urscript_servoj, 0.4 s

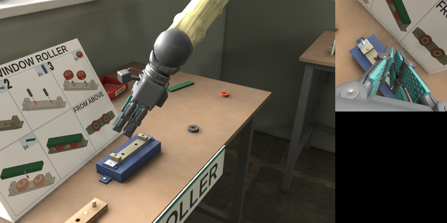R joints 115 12 61 104 77 48 70, 753 181 99, 45 25 -86, 49 -87 0, 7. Torso joints 604. Camera 340 822 523, 37 -81 -45, -91 -42 1
servoj([2.0039, 0.2134, 1.0671, 1.8150, 1.3511, 0.8324, 1.2284])
rq_move(240)
set_torso([0.604])

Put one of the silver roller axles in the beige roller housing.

servoj([2.0042, 0.2178, 1.0646, 1.8217, 1.3458, 0.8310, 1.2326])
rq_move(254)
